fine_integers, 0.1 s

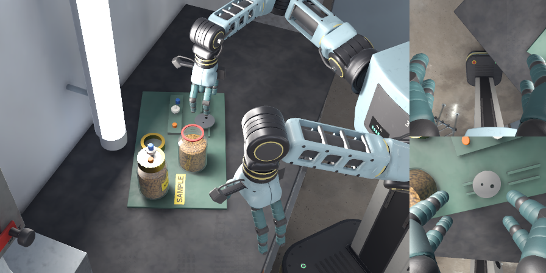R 410 -409 131, 2 -1 -100, -67 -74 0, 67, tips 19 -42 131, 19 42 131, -19 42 131, -19 -42 131. L 569 83 321, 0 0 -100, 0 -100 0, 112, tips 19 66 131, 19 -66 131, -19 -66 131, -19 66 131. Base. Camera 909 509 1122, -32 -59 -74, -89 46 2
41026,-40872,13088,29250,-11308,295,6709,1858,-4152,13123,1857,4177,13111,-1857,4180,13128,-1857,-4215,13134,56862,8349,32112,-31399,-21,48,11170,1857,6609,13105,1857,-6609,13104,-1857,-6609,13104,-1857,6612,13102,0,0,0

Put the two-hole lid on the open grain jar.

39956,-41925,8933,30666,-6983,-41,6745,1858,-4174,13123,1857,4214,13110,-1857,4211,13128,-1857,-4193,13137,56866,8352,32141,-31406,-26,22,11170,1857,6609,13105,1857,-6609,13104,-1857,-6609,13104,-1857,6613,13102,4,-9,1
